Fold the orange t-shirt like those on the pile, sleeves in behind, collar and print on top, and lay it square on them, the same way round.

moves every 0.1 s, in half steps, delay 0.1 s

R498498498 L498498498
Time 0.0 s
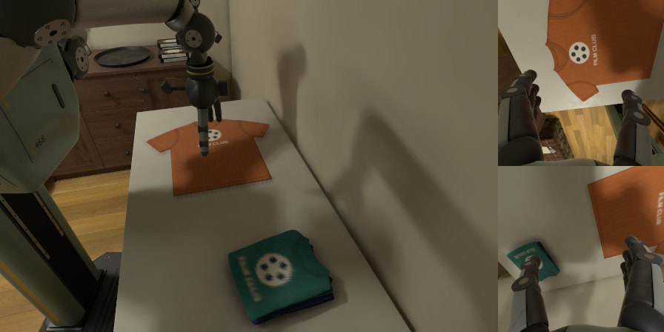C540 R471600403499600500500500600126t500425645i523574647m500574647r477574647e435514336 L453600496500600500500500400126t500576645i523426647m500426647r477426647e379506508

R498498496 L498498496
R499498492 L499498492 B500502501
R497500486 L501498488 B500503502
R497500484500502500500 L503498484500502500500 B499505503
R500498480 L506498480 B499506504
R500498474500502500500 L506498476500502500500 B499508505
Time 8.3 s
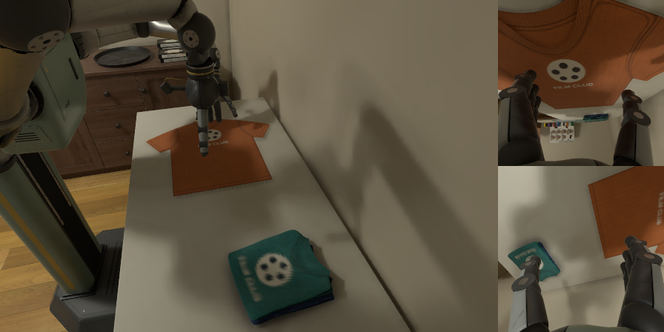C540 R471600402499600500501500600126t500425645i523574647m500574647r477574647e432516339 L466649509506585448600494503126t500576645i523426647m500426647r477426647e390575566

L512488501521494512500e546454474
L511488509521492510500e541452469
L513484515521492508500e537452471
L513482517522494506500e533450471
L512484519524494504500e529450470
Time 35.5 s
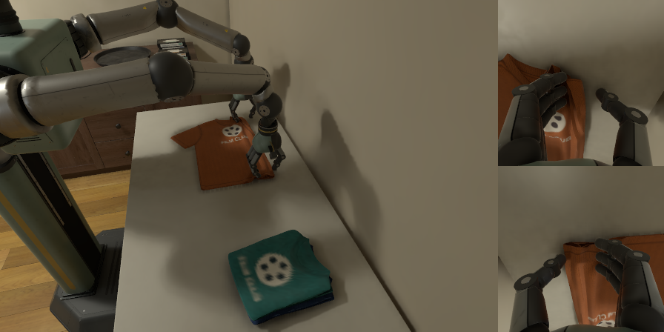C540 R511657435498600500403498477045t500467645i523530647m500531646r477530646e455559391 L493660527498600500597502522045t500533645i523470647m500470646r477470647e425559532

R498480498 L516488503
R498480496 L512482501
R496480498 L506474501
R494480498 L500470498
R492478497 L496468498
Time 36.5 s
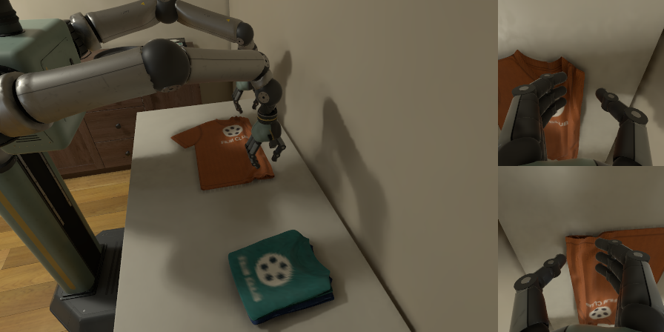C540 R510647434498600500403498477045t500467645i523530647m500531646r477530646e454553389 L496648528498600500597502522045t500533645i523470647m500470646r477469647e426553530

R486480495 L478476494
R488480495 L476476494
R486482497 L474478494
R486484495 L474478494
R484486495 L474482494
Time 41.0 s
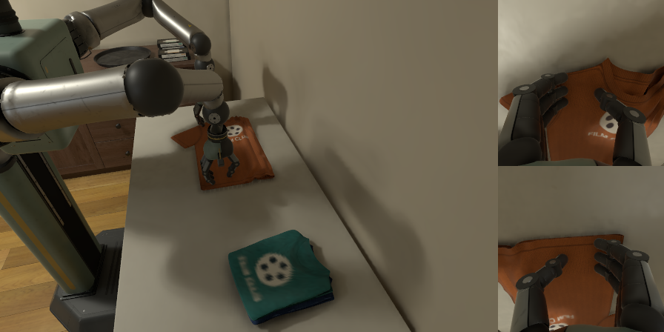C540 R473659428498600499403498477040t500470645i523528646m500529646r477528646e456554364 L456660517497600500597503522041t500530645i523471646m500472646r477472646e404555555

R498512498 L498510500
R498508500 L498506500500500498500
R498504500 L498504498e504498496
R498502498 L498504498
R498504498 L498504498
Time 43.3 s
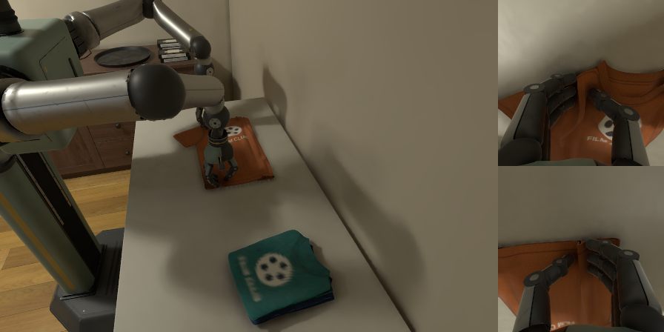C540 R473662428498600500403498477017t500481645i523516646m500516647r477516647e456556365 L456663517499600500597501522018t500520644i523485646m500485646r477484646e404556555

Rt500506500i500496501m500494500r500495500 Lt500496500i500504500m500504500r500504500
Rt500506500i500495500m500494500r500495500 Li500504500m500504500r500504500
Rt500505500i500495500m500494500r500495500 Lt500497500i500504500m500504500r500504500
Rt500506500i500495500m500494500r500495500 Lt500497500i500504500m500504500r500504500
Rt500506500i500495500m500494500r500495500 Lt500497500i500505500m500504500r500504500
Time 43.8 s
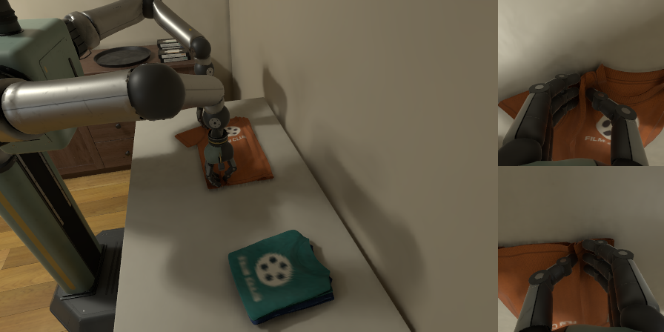C540 R473662428498600500403498477004t500487645i523510647m500509647r477509647e456556365 L456663517499600500597501522008t500516644i523490646m500490646r477490646e404556555

Rt500506499i500495500m500494499r500495500 Lt500497500i500505500m500504500r500504500
Rt500502499i500495500m500498499r500494500 Lt500496500i500505500m500504500r500504500
Ri500495500r500494500 Li500505500m500504500r500504500
Ri500495500 Lt500496500i500505500m500505500r500505500
Rt500508497i500498499m500495498r500497498 Lt500501500m500505500r500505500
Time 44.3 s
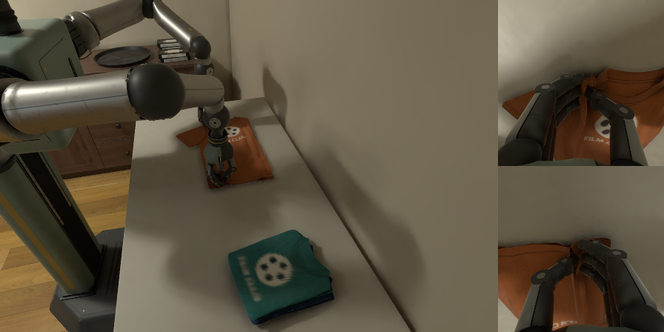C540 R473662428498600500403498477002t500488646i523504647m500508647r477503647e456556365 L456663517499600500597501522003t500514645i523497647m500493647r477495647e404556555

Rt500518492i500494496m500489496r500492495 Lm500506500r500505500
Rt500527485i500489493m500484493r500488493 Lt500490496i500506497m500506497r500504498
Rt500528483i500489494m500483492r500488493 Lt500479491i500510495m500510495r500508495
Rt500527484r500491495 Lt500472485i500514493m500514492r500512493
Lr500510494
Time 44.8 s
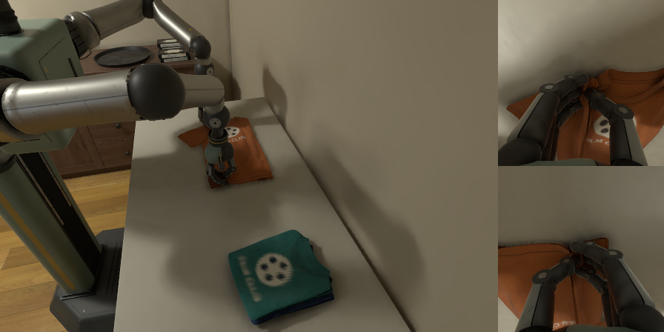C540 R473662428498600500403498477000t500492645i523493641m500510647r477494642e456556365 L456663517498600500597502522000t500512645i523502645m500495647r477501645e404556555

Ri500499500
Rr500496498 Li500507495r500507496
hold
hold
hold
Li500506497
hold
hold
hold
hold
Rm500480492
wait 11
R498494498 L496494500
R500486498 L498486500
R504480498r500495498 L500478502
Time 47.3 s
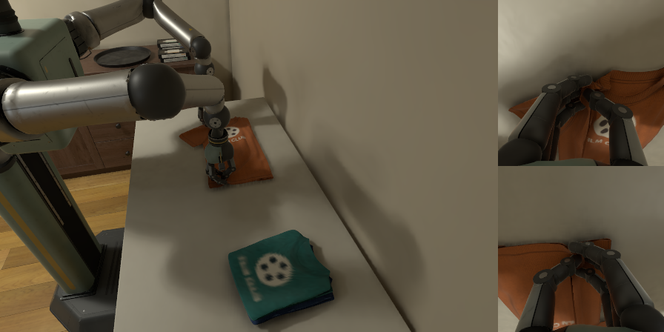C540 R473662428498600500403498477000t500494644i523492641m500511648r477494642e456555365 L456662517498600500597502522000t500511644i523507643m500493647r477503643e404555555

R504476496 L502476502
R504476496r500495497 L504476500
R506478499 L504476500
R510476499 L506474502
R512474499m500478491 L508474503
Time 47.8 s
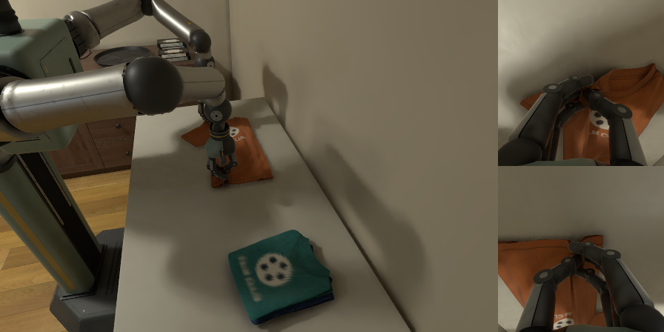C540 R475656428498600500403498477000t500494644i523492641m500512648r477494642e455552364 L457657518498600500597502522000t500510644i523508642m500493647r477503643e403553555

R512474499 L510474503
R512474499 L510474503
R514472501 L512474503
R516472501 L514472503
R516474501 L514472503
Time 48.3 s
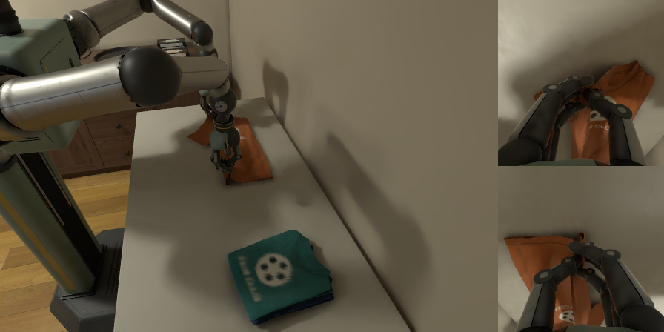C540 R479649429498600500403498477000t500494644i523492641m500512648r477494642e455549365 L460650519498600500597502522000t500510644i523508642m500493647r477503643e403550555

R518474502 L516472501
R520472502 L518472504
R520472502 L518474504
R520474502 L520474504
R522474502e496484520 L520472504e514482481
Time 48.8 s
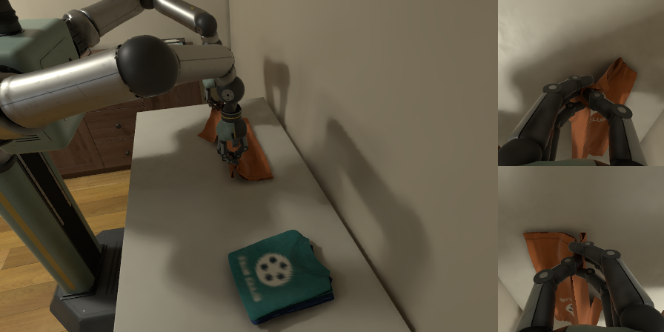C540 R484642430498600500403498477000t500494644i523492641m500512648r477494642e454545367 L465643520498600499597502522000t500510644i523509642m500493647r477503643e405547553

R522474502 L520472504
R522474502 L520474504
R524474502 L522474504
R524474504 L522474504
R524476504 L522476504
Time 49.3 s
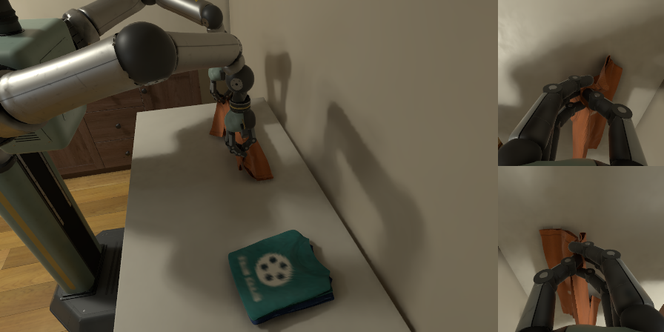C540 R491635431498600500403498477000t500494644i523492641m500512648r477494642e453541372 L472636521498600499597502522000t500510644i523509642m500493647r477503643e407543549

R524478502 L522478504
R524478502 L522478504e518484471
R524480502 L522478504e517474467
R522480502e493488532 L524478504
R524480502e491484535 L522482504
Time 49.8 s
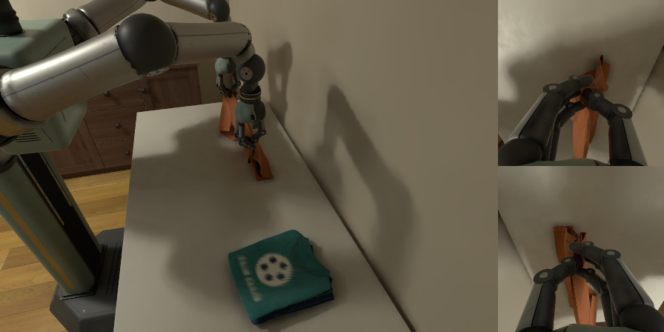C540 R498630433497600500403497477000t500494644i523492641m500512648r477494642e452540378 L478630523498600499597502522000t500510644i523509642m500493647r477503643e410538543

R524482504e493494536 L520484506
R524484504 L522484506
R522486502 L522484504
R520488500 L520486502
R520488502 L520486502
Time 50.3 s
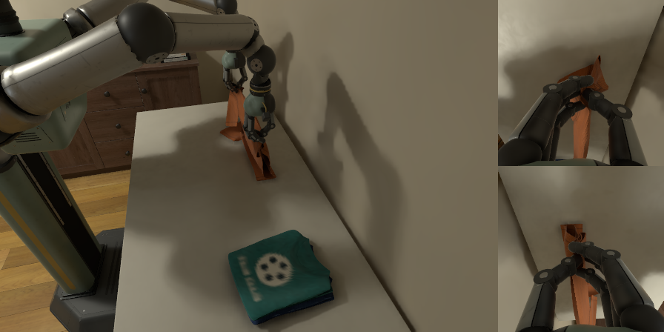C540 R505625435498600500403498477000t500494644i523492641m500512648r477494642e450537386 L485626524498600499597502522000t500510644i523509642m500493647r477503643e414537538

R520488502 L520488504
R518490502 L518490504
R518490502 L516490503
R516492501 L514490503
R512492499 L512492503
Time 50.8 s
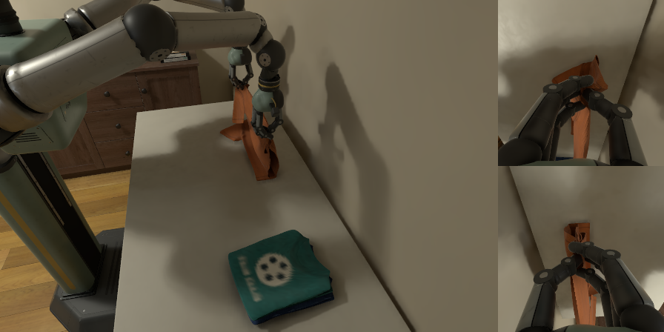C540 R511622436498600500403498477000t500494644i523492641m500512648r477494642e449539394 L491623526498600499597502522000t500510644i523509642m500493647r477503643e418537532

R504496498 L506496501
hold
R496498496
hold
hold
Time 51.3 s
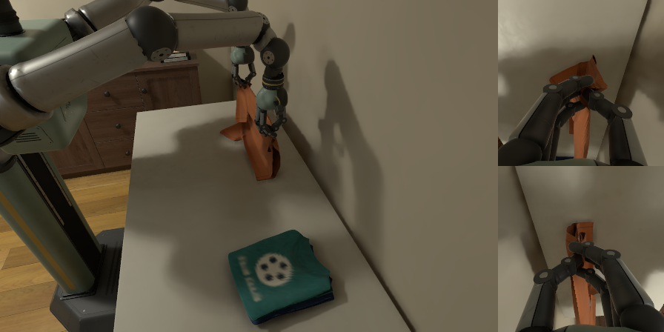C540 R513622437498600500403498477000t500494644i523492641m500512648r477494642e448541398 L493622526498600499597502522000t500510644i523509642m500493647r477503643e420537530

hold
hold
hold
hold
hold
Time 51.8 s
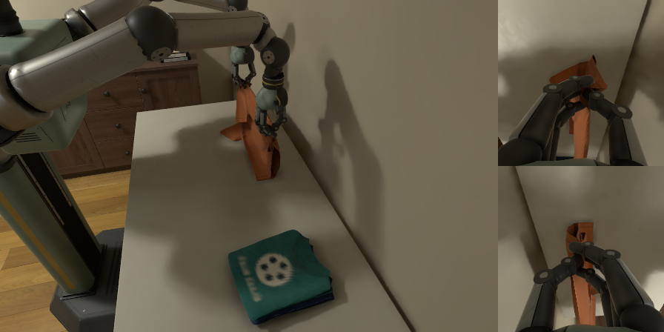C540 R513622437498600500403498477000t500494644i523492641m500512648r477494642e448541398 L493622526499600499597502522000t500510644i523509642m500493647r477503643e420537530

hold
hold
hold
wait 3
R500504496501500494500 L502500500502500494500
R506506497503500486500 L508504501503500486500
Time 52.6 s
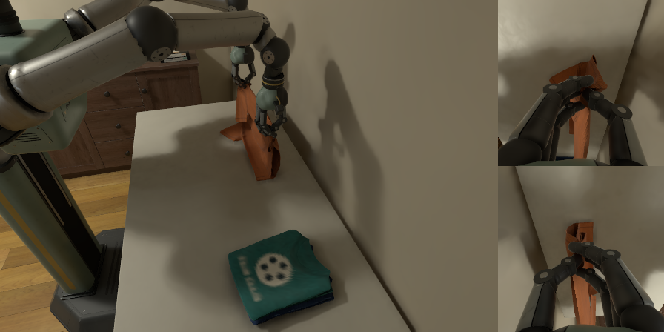C540 R513622437498600500403498477000t500494644i523492641m500512648r477494642e448541398 L493622526498600499597502522000t500510644i523509642m500493647r477503643e420537530

R508506499504502480500 L508506501504500482500
R508506499504502480500 L508506499504500480500
R506510499506500480500 L508508499504500480500t500478487
R506512499506500478500 L506512501504500480500
R504516498506500478500 L504516500504500478500
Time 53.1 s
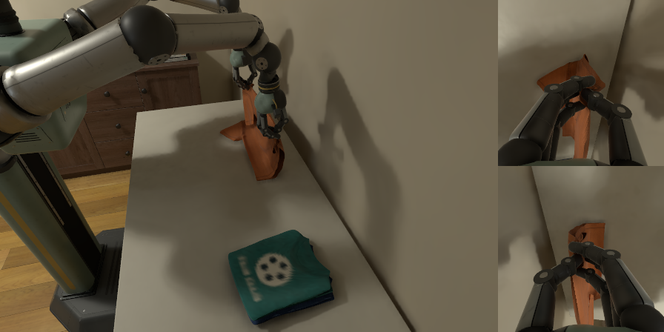C540 R516624437513599503404514478000t500494644i523492641m500512648r477494642e451538385 L496624527513599503597486522000t500509643i523511641m500492648r477503643e414537539

R500518498506500478500 L504516498504500478500
R498518498504500480500 L502518498504500480500
R496518498503500484500 L498518498504500482500
R490516497503500486500 L490516497503500484500
R482514494503502488500 L482514494503498488500
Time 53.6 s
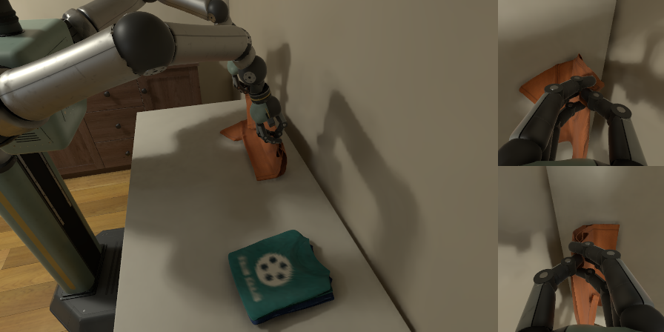C540 R517629437531595507408532478000t500494644i523492641m500512648r477494642e452539375 L497630527531595507593468521000t500508643i523512640m500492648r477503643e408541547

R477512492503502490500 L477512492501498490500
R473512492502500494500 L473510492501500492500
R473512492502500496500 L474510494e489518517
R475512492 L476510494500500498500e491520515
R474512494500500498500 L474510494500500498500e491516513
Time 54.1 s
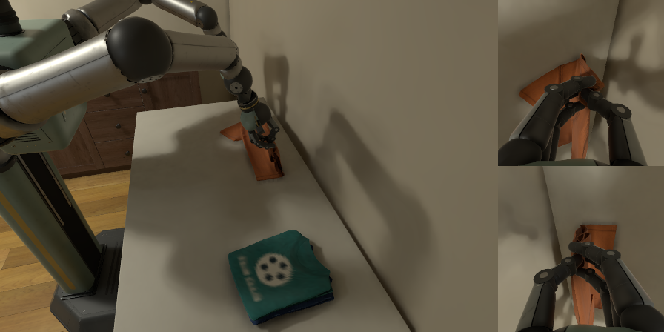C540 R512633436538592509410539480000t500494644i523492641m500512648r477494642e452539368 L492633526538592509590461521000t500508643i523512640m500492648r477503643e402544553

R474510494 L472510494
R473508492 L474508494
R473510492 L474510494
R475512492 L476512494
R477514492 L476512494
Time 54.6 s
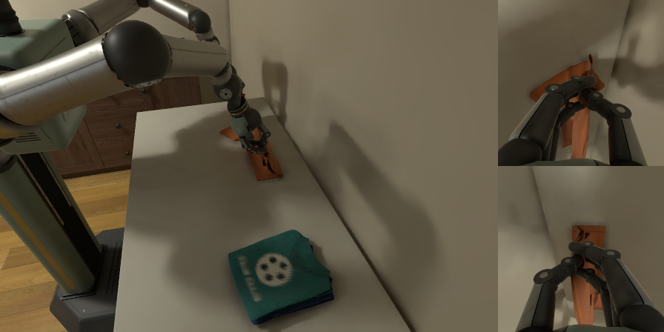C540 R505636435539592509411540479000t500494644i523492641m500512648r477494642e452540365 L486637525539592509589460520000t500508643i523512640m500492648r477503643e399546557

R477516492 L476512494
R477516492 L476514494500500498500
R476514494500500498500 L476516494
R474516494 L476516496
R477516492 L478516494
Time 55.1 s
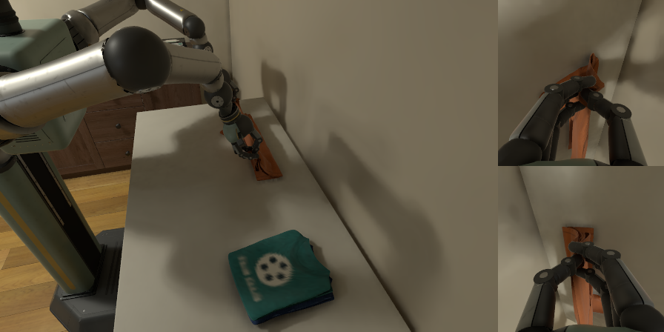C540 R499641433539592509411540479000t500494644i523492641m500512648r477494642e452541363 L480641523540591509589459520000t500508643i523512640m500492648r477503643e396549559

R477516492 L478516494
R476518494 L478516494
R478518494 L478516494
R478516494 L480516494
R479516492 L480516494
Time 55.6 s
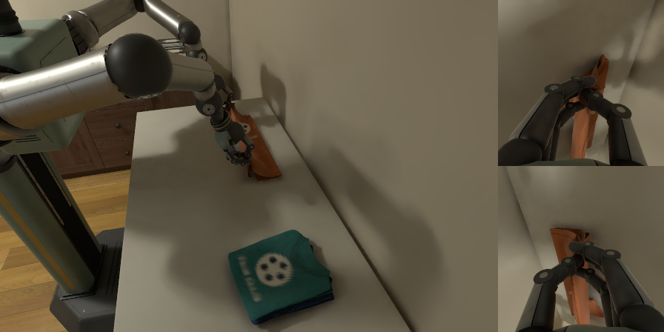C540 R493646432539591509411540479000t500494644i523492641m500512648r477494642e453544362 L474646522540591509589460520000t500508643i523512640m500492648r477503643e395551561

R481516492 L480516496
R478516494 L478516494e500500500
R478516494 L480514494e502500498
R480516494 L482512494e500508502
R480514494 L480514494e500516504
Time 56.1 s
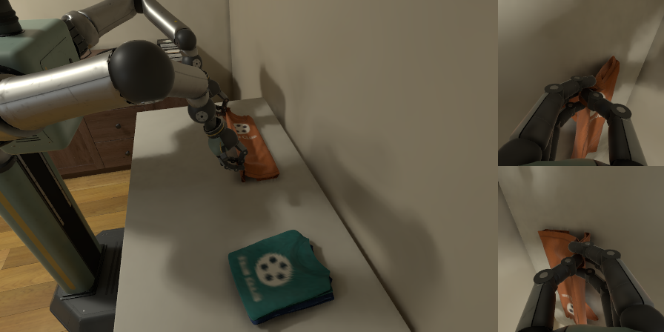C540 R487651431539591509411540479000t500494644i523492641m500512648r477494642e453546361 L469651521540591509589459520000t500508643i523512640m500492648r477503643e394552562

R480512494 L480512494e498520506
R480512494 L480512494e496518506
R480512494 L482510496e496520506
R480510494 L482510496
R480510494 L482510494
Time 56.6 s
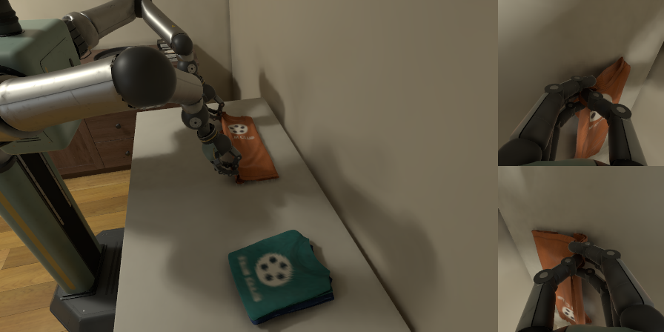C540 R483655430539591509411540479000t500494644i523492641m500512648r477494642e454548361 L465655519539591509589460520000t500508643i523512640m500492648r477503643e392557564

R482510494 L482510494
R484508495 L482508494
R484508495 L484506497
R484508495 L486506497
R484508497 L486506495
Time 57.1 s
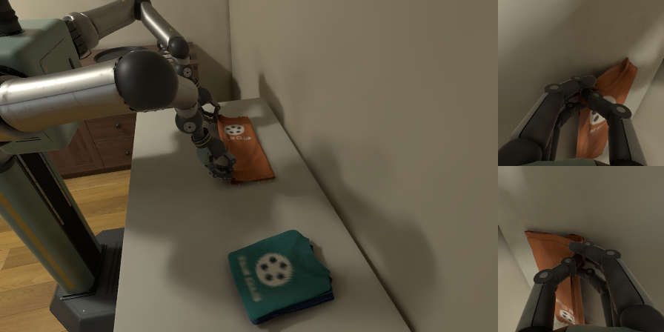C540 R478658429539591509411540479000t500494644i523492641m500512648r477494642e454549361 L460658518539591509589460520000t500508643i523512640m500492648r477503643e391559565

R486506497 L486506495
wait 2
R498498498
hold
Rm500479492r500496498 Lt500479488i500500499r500506497
Rt500513491i500508502m500488494r500505501 Lt500488493i500491503m500509495r500497500
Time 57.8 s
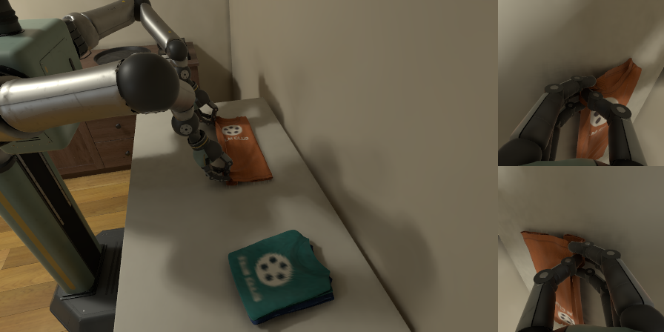C540 R476659428539592509411540479000t500494644i523492641m500512648r477493642e455550362 L458660518539591509589460520000t500508643i523512640m500492648r477503643e390560565

Rt500492499i500521505m500504498r500517503 Lt500507499i500473506m500493498r500484502
Rt500477501i500533506m500515499r500530504 Lt500521502i500469506m500482499r500470503
Rt500474502i500526504m500517499r500526503 Lt500524503i500467504m500482500r500473503
Ri500519502m500514500r500521502 Li500475501m500482500r500481501
Rt500490500m500506500 L498496498t500509501i500479500m500488499r500492500
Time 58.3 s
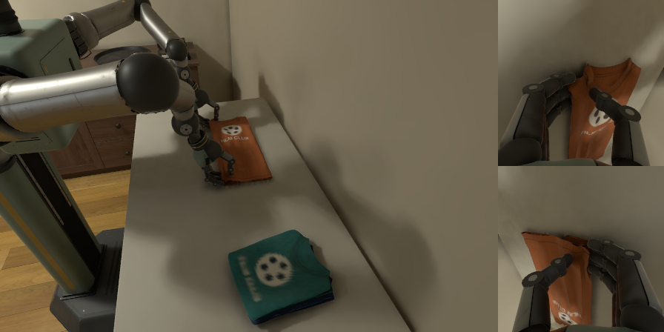C540 R476659428539592509411540479032t500476645i523522647m500525647r477521646e455550362 L458660518539591509589460520032t500525645i523479646m500475647r477476647e390560565

Rt500497500i500505500r500505500 Lt500503500i500486499m500492499
hold
R498496498 Li500504500m500502500
L498496498i500508501m500505501
R498496498 L496496498i500508501m500506501
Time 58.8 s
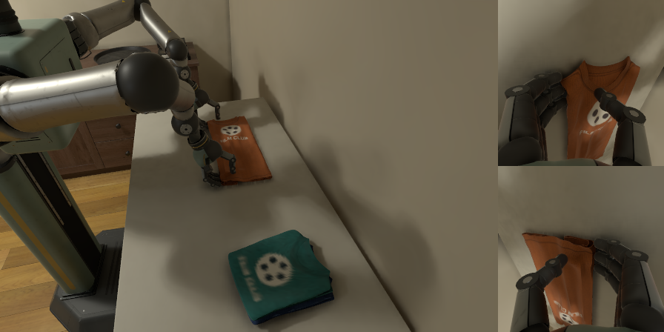C540 R476659428539591509411540479041t500470645i523528647m500529647r477528646e455550361 L458659518539592509589460520046t500530645i523465646m500467646r477471647e390560565

R496496498 L496494500
R496494498 L498494500i500503500m500502500
L498494498
R498496498 Li500501500
R498496498 L498494498
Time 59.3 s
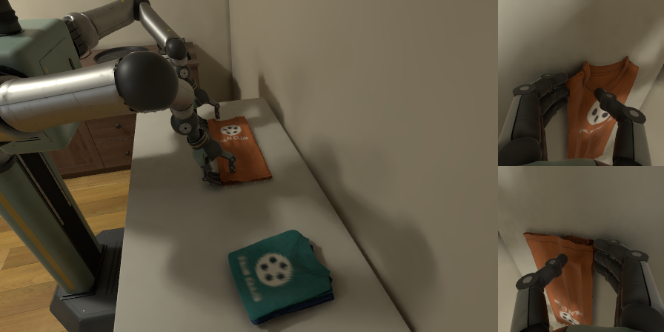C540 R476658428539591509411540479041t500470645i523528647m500529647r477528646e455550361 L458659518539591509589460520041t500530645i523471647m500471647r477471647e390560565

R498494498
R496494498 L496494498
Re500496502
R496496500 L496494498
R494494498 L494494499
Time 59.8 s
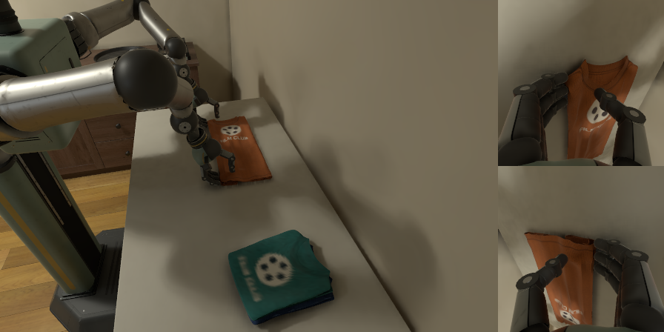C540 R475657428539591509411540479041t500470645i523528647m500529647r477528646e454549361 L457658518539591509589460520041t500530645i523471647m500471647r477471647e390559565

R492494497 L492494497
R490492497 L490490497
R486488495 L486486497
R484482495500500502500 L482484496500500502500
R482478494500500504500 L480480496500500504500
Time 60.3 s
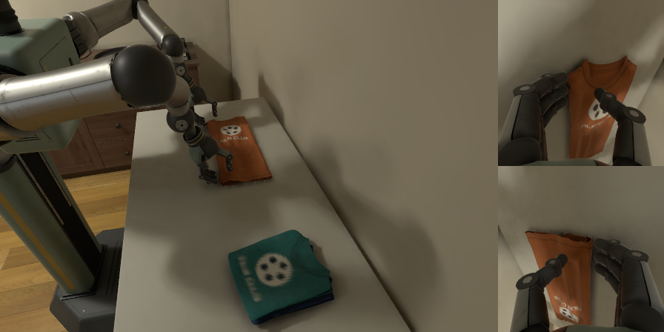C540 R473655427539592509411540479041t500470645i523528647m500529647r477528646e454547361 L455655517539592509589460520041t500530645i523472647m500471647r477471647e388559566

R482474494499500506500 L480472494499500506500
R484468495499500510500 L480468494499500510500
R486464495497500514500 L482464496499500514500
R490462495497500516500e489472493 L488460497497500516500
R498460498496500518500 L496460498496500518500
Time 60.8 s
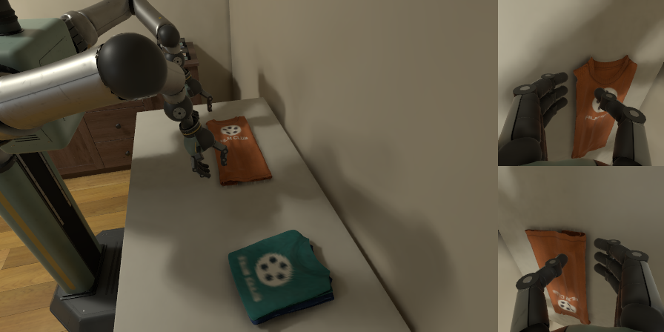C540 R469647426531595507408532479041t500470645i523528647m500529647r477528646e452542358 L450647517531595507592468521041t500530645i523472647m500471647r477471647e386555566

R502460500496500518500 L500462500496500520500e515470485
R508464501496500518500 L506464501496500518500
R512468499496500518500 L510468501498500518500
R512476501497500514500 L510474501499500514500
R510482501497500510500 L510480499497500510500
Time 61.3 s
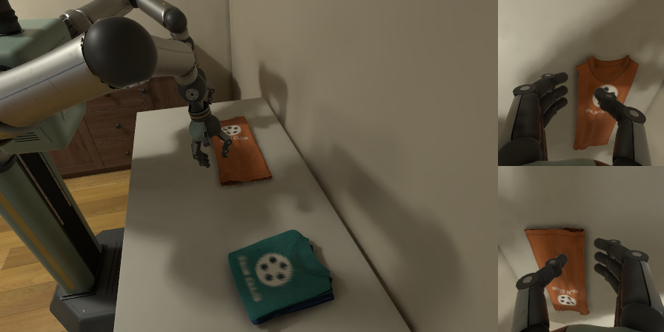C540 R470638427515599504404515478041t500470645i523528647m500529647r477528646e450536357 L451638517515599503596485522041t500530645i523472647m500471647r477471647e389548563

R504490500 L504490500
hold
R498498498500500500500
L498498498
hold
L500498496 B500500501
L501498492 B501500503
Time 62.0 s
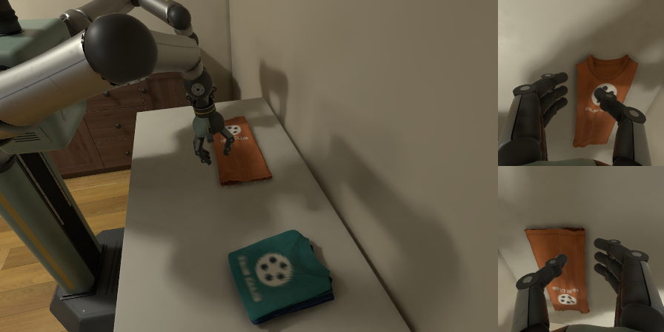C540 R471636427511599503403512478041t500470645i523528647m500529647r477528646e449535358 L452636517512599502597488522041t500530645i523472647m500471647r477471647e391546562

L501498490502502500500 B502499506
L503498486500504500500 B503499508
L506498482500504500500 B503499510
L504498480500506500500 B504499512
L504498478500506500500 B505499514
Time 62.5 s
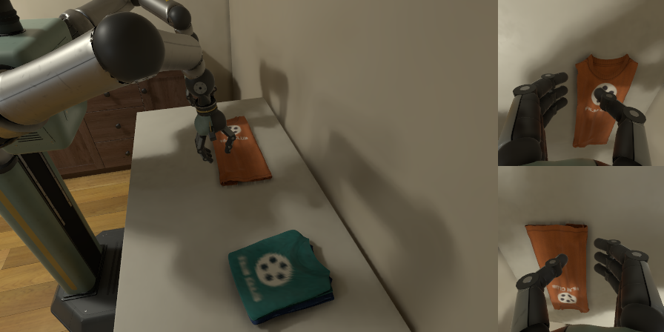C540 R473636430511599503404512475041t500470645i523528647m500529647r477528646e452536360 L452636517512599503597488522041t500530645i523472647m500471647r477471647e391546561

L506498474500506500500 B505499516
L508498473500508500500 B506499517
L509498471500508500500 B506499519
L509498467500508500500 B507499520
L509498465500508500500e528490478 B507499521
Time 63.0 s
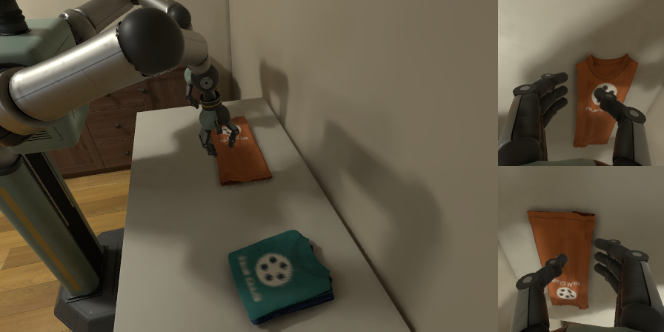C540 R475636438511599504405512470041t500470645i523528647m500529647r477528646e459535367 L452636517511599503597488522041t500530645i523472647m500471647r477471647e391545561

L511498465500508500500 B507498522
L511498465500510500500 B507498523
L511498463500510500500 B508498524
L511498465500510500500 B508499523
L511498465500510500500 B508499523
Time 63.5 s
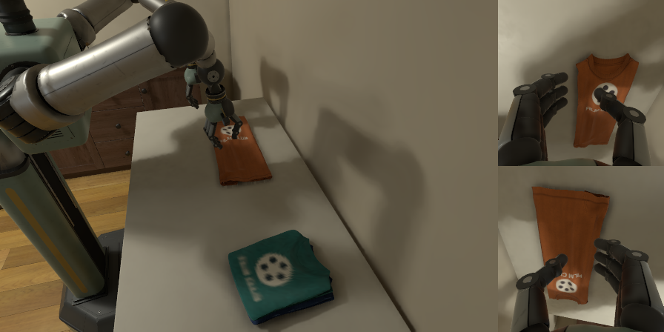C540 R478636449511599505408512462041t500470645i523528647m500529647r477528646e468536377 L452636516511599503597489522041t500530645i523472647m500471647r477471647e391543560

L509498465500508498500 B507498523
L509498465500508498500 B507498523
L509498465500510500500 B507498522
L511498465500510500500 B507499521
L511500469500508500500 B507499520
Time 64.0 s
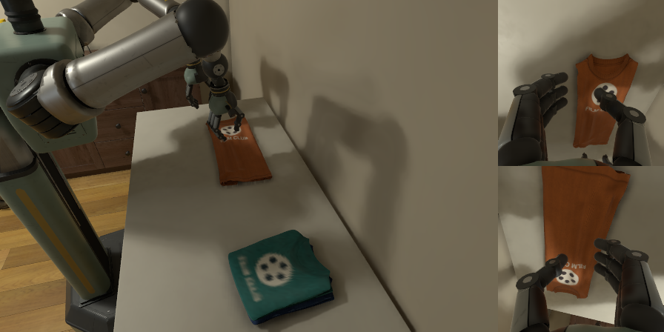C540 R480636460510599505412512454041t500470645i523528647m500529647r477528646e476536388 L452636516512599503597488521041t500530645i523472647m500471647r477471647e391542559

L508500473500506500500e521494484 B506499518
L506498474500506500500 B505499517
L504496476500506500500 B505499515
L504498478500506500500 B505499513
L506500482500504500500 B504499511
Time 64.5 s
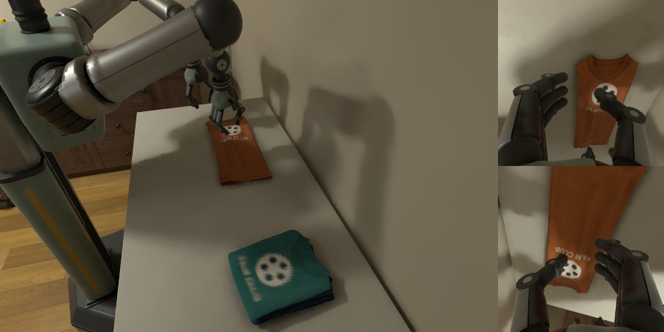C540 R480636470510599506416512448041t500470645i523528647m500529647r477528646e482536397 L452636516511599503597488522041t500530645i523472647m500471647r477471647e390541558

L505500486500504500500 B503499509
L501498488 B502499507
B501500505
L498498496
hold
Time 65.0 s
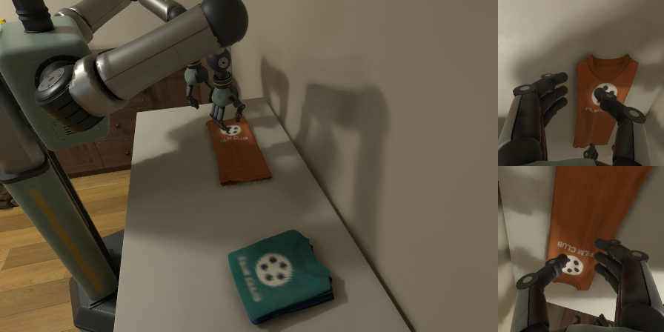C540 R481636474510599506417512445041t500470645i523528647m500529647r477528646e484536402 L452636516511599503597488522041t500530645i523472647m500471647r477471647e390541558

hold
hold
R502498500500494500500t500496500i500504500m500504500r500504500 L501498492500494500500t500504500i500496500m500496500r500497500
R506498501500488502500t500493500i500507500m500507500r500508500 L503498486498488500500t500507500i500493500m500493500r500493500
R508500501498484502500r500507500 L503500484498484500500
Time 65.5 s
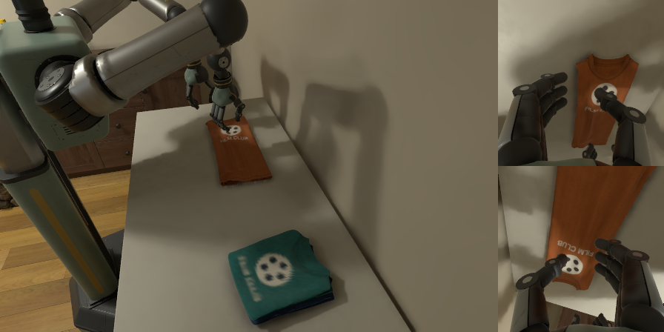C540 R481636474509599507419512442044t500468645i523530647m500530647r477530646e484536402 L453636516511599503596488525044t500532645i523470647m500470647r477470647e391541558

R508502501498482502500 L504500482498482500500
R510500503500482502500 L506500480498482500500
R512500501500480502500 L506500478498480500500e517492483
R512502501498478504500 L506500476498478500500t500501500e516482481
R514504503498476504500 L506500476498476500500e518488481
